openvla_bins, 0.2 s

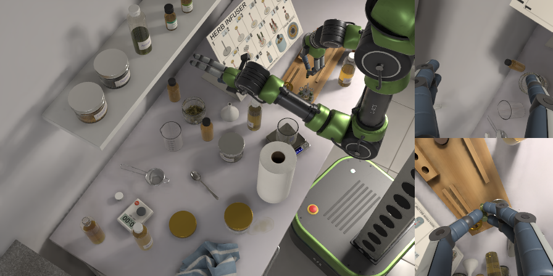R 371 -252 1825, 6 56 83, 59 65 -48, 3, tips 0 -11 145, 12 7 146, -12 11 147. L 6 -213 1595, -71 -32 63, 54 33 78, 126, tips 0 75 145, 12 -74 147, -12 -74 147. Base. Camera 1588, -5 -49 -87

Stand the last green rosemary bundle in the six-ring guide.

126 136 122 127 114 102 0 128 128 128 128 128 128 128 128 128 128 128 128 128 128 128 255 128 128 128 128 128 128 128 128 128 128 128 128
